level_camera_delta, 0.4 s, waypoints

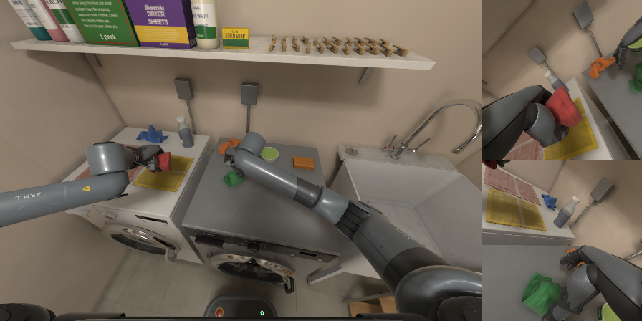R -31 532 479, 0 100 0, -52 0 86, 95, tips 17 -9 123, 29 103 125, 6 102 125, -18 103 121. L -300 449 404, 0 99 14, 0 14 -99, 12, tips 16 -39 121, 25 -66 124, 6 -67 124, -14 -64 121. Base. Head 0 46. Camera 1478, 0 72 70, 100 0 0

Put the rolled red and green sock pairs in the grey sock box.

R486511503501497501501t500499500i500500500m500500500r500500500 L495498497500499500489t502492497i499507498m500503499r500500500 B500500500
